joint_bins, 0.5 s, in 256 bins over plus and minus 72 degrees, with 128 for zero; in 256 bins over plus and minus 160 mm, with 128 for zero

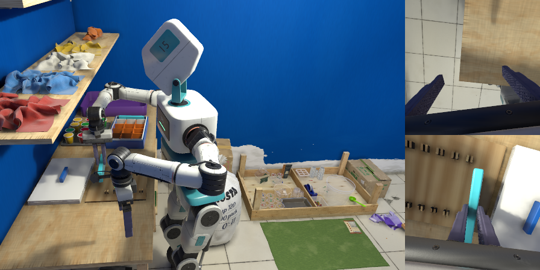R joints 93 37 -90 109 -87 91 -8, 423 -133 114, 0 0 -100, 98 -18 0, 19. L joints 130 73 -122 117 -77 90 -139, 380 350 162, 0 0 -100, 0 -100 0, 128. Torso joints 389. Base. Camera 462 1201 956, -35 -81 -47, -93 37 5

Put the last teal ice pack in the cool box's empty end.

133 153 135 142 135 137 84 1 128 128 128 128 128 128 128 255 128 128 128 128
